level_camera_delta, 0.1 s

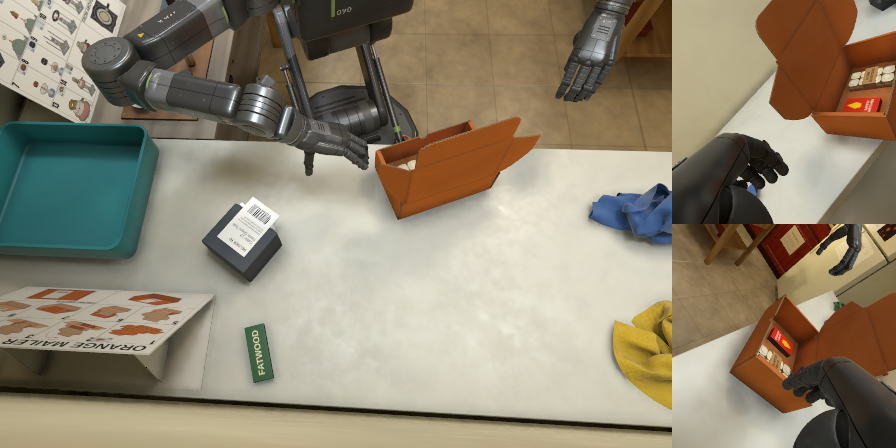R -38 813 466, 10 98 -19, 97 -5 25, 95, tips 15 -8 124, 21 101 126, 4 102 125, -13 102 122, -28 101 104. L 444 775 629, -3 100 -8, 36 9 93, 66, tips 15 -6 124, 21 -87 125, 4 -87 125, -12 -88 122, -28 -90 109. Base. Camera 1709, -4 93 38, 100 4 0

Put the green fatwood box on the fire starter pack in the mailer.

R450505443498509500501t500500500i500500500m500500500r500500500l500500500 L500500500500500500501t500500500i500501501m500500500r500500500l500500500 B500500500
